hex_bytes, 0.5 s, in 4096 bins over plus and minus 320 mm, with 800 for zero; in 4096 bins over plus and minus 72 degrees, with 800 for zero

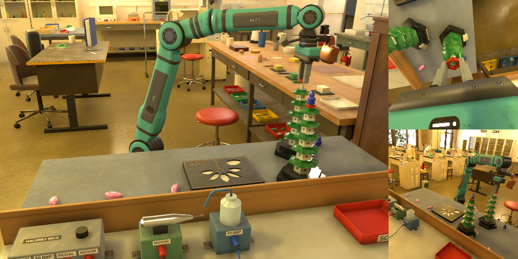R 413 307 1290, -1 100 0, -19 -1 98, 28. Camera 619, 0 37 93, 100 0 0

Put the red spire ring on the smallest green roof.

80180282680A7F9800D7B
